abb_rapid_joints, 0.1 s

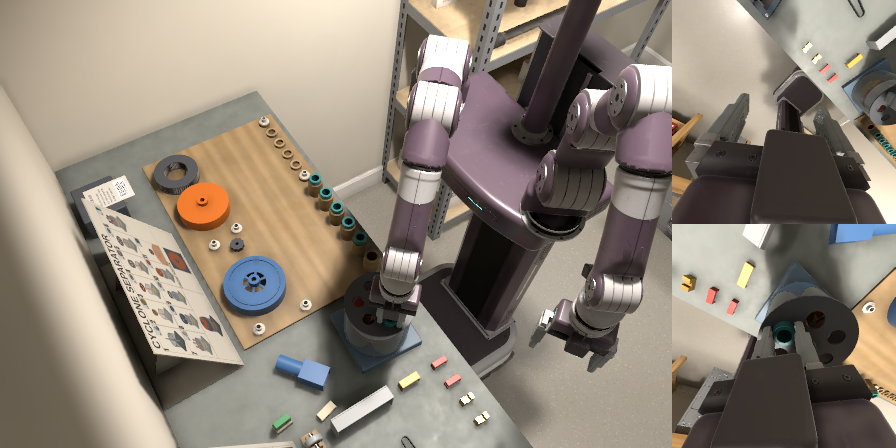R joints -44 51 17 76 0 36 0, 402 142 165, 0 0 -100, 69 -72 0, 31. L joints 52 1 22 122 0 35 -20, 234 411 320, 0 1 -100, 53 -85 0, 94. Torso joints 851. Base. Camera 806 540 1313, -31 -47 -82, -85 53 1
T_ROB_R: MoveAbsJ [-44.0,50.6,16.7,75.8,0.0,36.4,0.1], vmax, fine, tool0;
T_ROB_R: g_MoveTo 30.9;
T_ROB_L: MoveAbsJ [51.9,0.6,22.1,122.3,-0.1,34.6,-19.9], vmax, fine, tool0;
T_ROB_L: g_MoveTo 94.0;
Set_torso [851.2];
Set_base [0.0,0.0,0.0];

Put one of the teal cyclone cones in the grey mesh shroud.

T_ROB_R: MoveAbsJ [-44.1,50.8,16.7,75.7,0.0,36.5,0.2], vmax, fine, tool0;
T_ROB_R: g_MoveTo 45.9;
